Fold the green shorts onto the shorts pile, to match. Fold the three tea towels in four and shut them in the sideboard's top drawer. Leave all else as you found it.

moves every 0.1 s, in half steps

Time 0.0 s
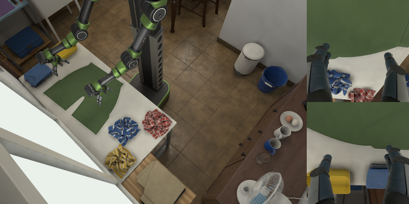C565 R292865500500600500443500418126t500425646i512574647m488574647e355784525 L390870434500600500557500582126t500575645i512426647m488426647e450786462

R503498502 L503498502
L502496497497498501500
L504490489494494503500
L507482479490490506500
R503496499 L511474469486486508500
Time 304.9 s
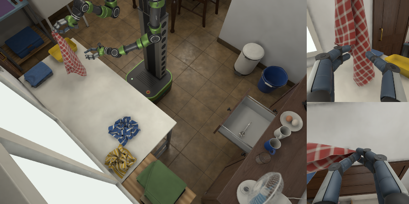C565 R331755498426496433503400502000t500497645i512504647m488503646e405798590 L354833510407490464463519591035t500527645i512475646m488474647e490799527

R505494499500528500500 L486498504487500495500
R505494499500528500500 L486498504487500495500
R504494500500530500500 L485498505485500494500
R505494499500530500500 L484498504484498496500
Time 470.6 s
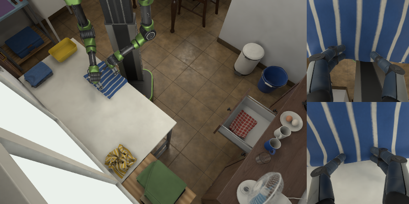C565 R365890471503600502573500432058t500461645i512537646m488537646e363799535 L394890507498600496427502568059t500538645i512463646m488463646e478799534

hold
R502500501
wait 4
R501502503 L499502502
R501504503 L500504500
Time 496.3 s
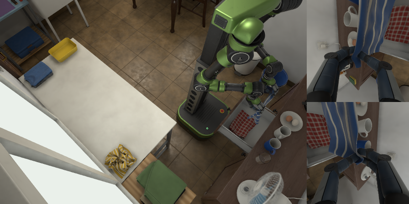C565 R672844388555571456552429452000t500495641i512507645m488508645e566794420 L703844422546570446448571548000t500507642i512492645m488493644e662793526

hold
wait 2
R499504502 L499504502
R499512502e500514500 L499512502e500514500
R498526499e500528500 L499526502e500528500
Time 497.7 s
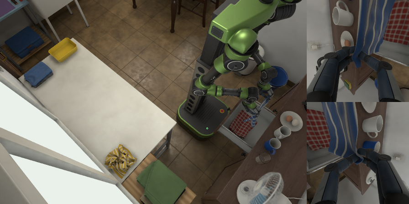C565 R672863388555571456552429452000t500495641i512507645m488508645e566811420 L703863422546570446448571548000t500507642i512492645m488493644e662810526

R500550500e500554500 L500550500e500554500
R499550502e500554500 L501550503e499554502
R499552502e500554500 L501552503e499554502
R497554501e500554500 L499554502e499554502
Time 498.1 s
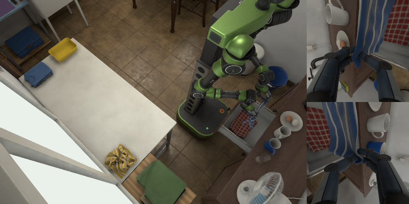C565 R672871388555571456552429452000t500495641i512507645m488508645e566820420 L703872422546570446448571548000t500507642i512492645m488493644e662819526

R498554499e500554500 L499554502e500554500
R498552499e500554500 L499552502e500554500
R500550500e500554500 L500552500e500554500
R500544500e500554500 L500546500e500554500
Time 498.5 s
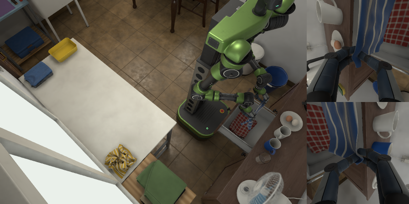C565 R672880388555571456552429452000t500495641i512507645m488508645e566829420 L703881422546570446448571548000t500507642i512492645m488493644e662829526

R499534502e500548500 L500534500e500548500
R499520502e500532500 L499520502e500532500
hold
hold
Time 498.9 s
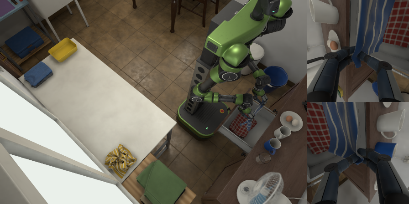C565 R672885388555571456552429452000t500495641i512507645m488508645e566835420 L703885422546570446448571548000t500507642i512492645m488493644e662835526

R498502499
hold
hold
hold
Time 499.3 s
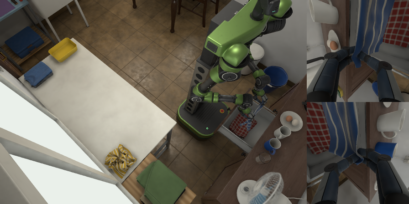C565 R672885388555571456552429452000t500495641i512507645m488508645e566835420 L703885422546570446448571548000t500507642i512492645m488493644e662835526

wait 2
R499506495498500499500 L500506496498500499500
R500512488496500495500 L502512489496500495500
R500524479493498492500 L502522480493498492500
R502532473490498490500 L501530475490498490500
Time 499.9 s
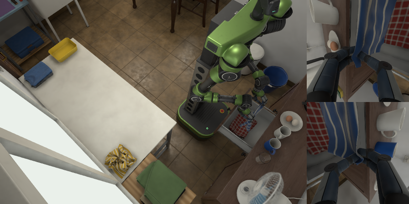C565 R672887387557569455551427453000t500495641i512507645m488508645e565835420 L703887420547568445450573547000t500507642i512492645m488493644e663835526

R505540468489498487500 L504538470486498488500
R507544465486498485500 L506544469486498485500
R511546465486498485500 L509546468486498485500
R515548465484498484500 L513548469486498485500
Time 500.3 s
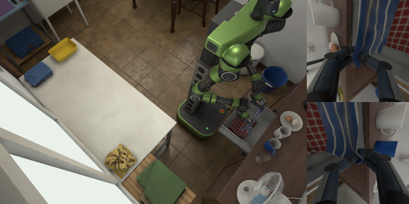C565 R674894381563561451545421459000t500495641i512507645m488508645e564834423 L704894415553560441455580540000t500507642i512492645m488493644e665836525

R520548470485498482500 L519548472484500484500
R523548472483498481500 L522548474483500481500
R525548473483500481500 L526548475483500481500
R528548472483500481500 L528548475483500481500
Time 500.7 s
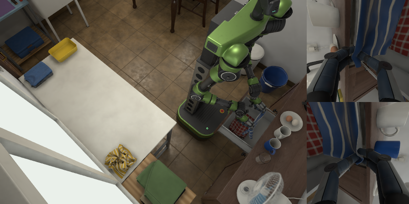C565 R678901376569549446537413467000t500495641i512507645m488508645e566835423 L708901410559549436463587533000t500507642i512492645m488493644e666837522

R529548473483500481500 L530550476483500481500
R528548475483500481500 L530550476483500481500
R526546478485500482500 L526548478484500484500
R523544481487500486500 L523544481486500488500
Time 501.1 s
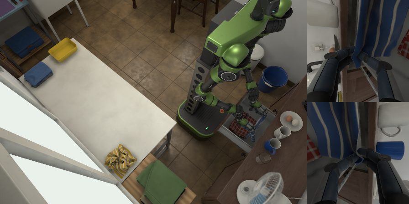C565 R683909371573536442527407476000t500495641i512508645m488508645e571837422 L713909405564536432473593524000t500507642i512492645m488493644e667838516

R518536485490500490500 L517536487490500490500
R513528489493500492500 L512528491493500492500
hold
L502508497
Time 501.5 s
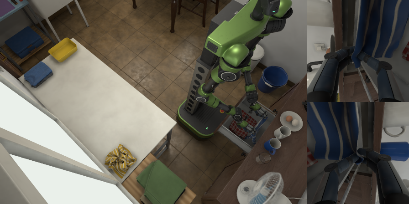C565 R685914369575530441522404480000t500495641i512508645m488508645e576838420 L716914403566529430478596520000t500507642i512492645m488493644e668839512

L500502500
R500500500
hold
hold
hold
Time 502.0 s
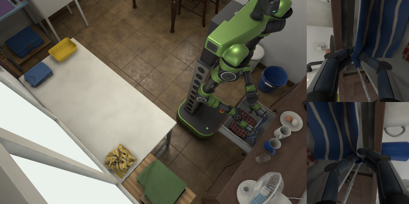C565 R686915369575529441522404480000t500495641i512508645m488508645e576838420 L716914403566529430478596520000t500507642i512492645m488493644e668839512

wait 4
R494498503501500503500 L494500506501500503500
R489498507503500506500 L490500510504500505500
R483498513508500509500 L484500516508500509500
R478500518511500513500 L481498521512502511500
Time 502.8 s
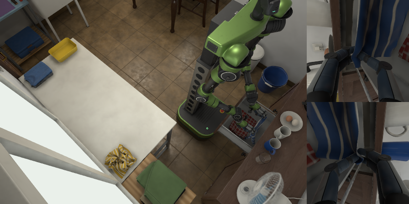C565 R684915370574534441525406478000t500495641i512508645m488508645e575838421 L714915404565534431475594522000t500507642i512492645m488493644e668839513

R475500523514498515500 L476500525514502515500
R472504525515498518500 L473502526515500518500
R472506525517498519500 L472504525517500519500
R473506524517500519500 L474506525519500520500
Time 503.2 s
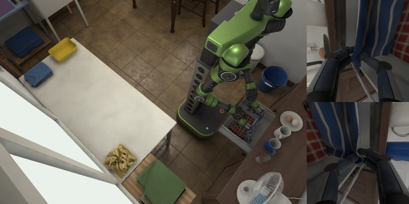C565 R679915374570546445535411470000t500495641i512508645m488508645e572837421 L710915408560546435466589530000t500507642i512492645m488493644e667838516

R474510522519500520500 L475510523519500520500
R474512522519500520500 L475512523518500522500
R475514520518500522500 L475514523518500522500
R476516521518500522500 L478516522519500520500
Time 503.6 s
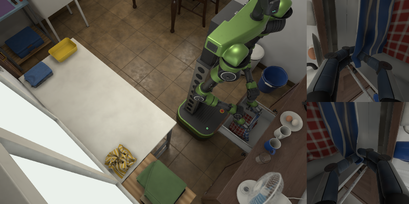C565 R675918378564559451544419461000t500495641i512508645m488508645e572837422 L705918412554559440455580539000t500507642i512492645m488493644e667838517

R476518521516500521500 L478518522517500519500
R477520519519500520500 L479520520517500519500
R478522518519500520500 L479522520519500520500
R478524518519500520500 L480522519519500520500
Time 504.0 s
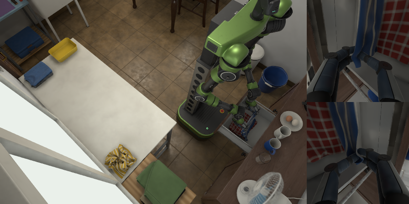C565 R672921381557571457553429453000t500495641i512508645m488508645e573837422 L702922416547570447447571547000t500507642i512492645m488493644e667838516

R479526516519500520500 L483524518519500520500
R479526516518500522500 L484526516519500520500i500515493
R482528515518500522500 L484528516519500520500
R482528515516500521500 L484530516519500520500
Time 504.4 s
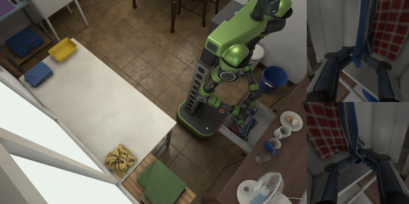C565 R668926384548581465561441447000t500495641i512508645m488508645e577838421 L698926418538580454440559554000t500507642i512492645m488493644e667839512

R483532513517500519500 L484532516519500520500
R483536513519500520500 L485534514518500522500
R483540513519500520500 L485538514516500521500
R483542513519500520500 L487542515517500519500
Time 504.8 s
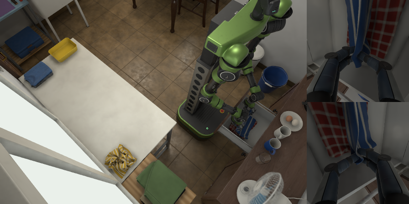C565 R665932386538589474566454441000t500495641i512507645m488508645e582839420 L695932421528588463433546559000t500507642i512492645m488493644e668840507

R486544513517500519500 L488544514517500519500
R487546511517500519500 L489546512517500519500
R491544508515500518500 L492544509516500516500
R492540507513500517500 L493542508514500515500
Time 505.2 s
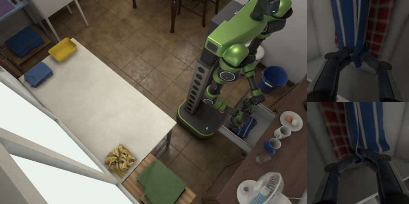C565 R663940388529594482571467438000t500495641i512507645m488508645e589840417 L694940423519594471430533563000t500507642i512492645m488493644e670840500

R493532505509500512500 L496534507510500510500
R495526504507500508500 L497526505507500508500
hold
L499506502
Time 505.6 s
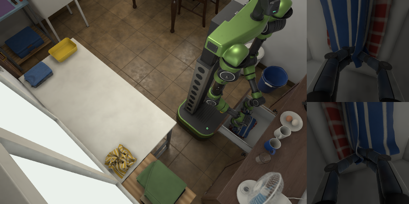C565 R663944389524596486572472436000t500495641i512507645m488508645e595840415 L693944423514596475428528564000t500507642i512492645m488493644e671841495

hold
R498500499
hold
hold
R500500500502500504500 L494498506505500503500
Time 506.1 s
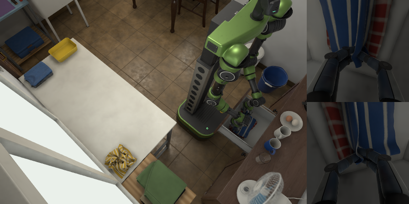C565 R663945389524596486572473436000t500495641i512507645m488508645e595841415 L693945423514596475428527564000t500507642i512492645m488493644e672841494

R500500500508500507500 L492498509509500505500t500483491
R500498500508500509500t500510495i500490495m500488494 L492498509511500509500t500489495i500510496m500509496
R497498501510500510500t500498501i500500499m500499499 L494498506509500508500t500501501i500499500m500498500
R498498499508500509500t500485504i500512502m500511501 L500498500508500509500t500514503i500488501m500487502
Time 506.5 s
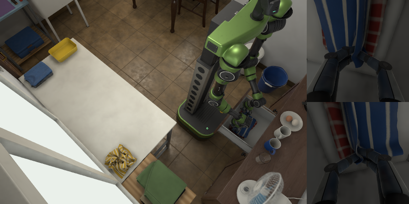C565 R662945389519598491573480435000t500493642i512508645m488509645e598840413 L692945425510598480427520565000t500508642i512491645m488491645e672840492

R502498497508500509500t500488504i500509502m500508501 L503498499508500509500t500511503i500491501m500490502
R504498498t500481503i500516502m500516501 L504498498507498508500t500519503i500484501m500483502
R504500498506500506500t500494501i500505501m500505501 L505500496506500506500t500507502i500494501m500494501
R504500498504500505500t500490500i500511500m500511500 L505500496504500505500t500511500i500489500m500489500
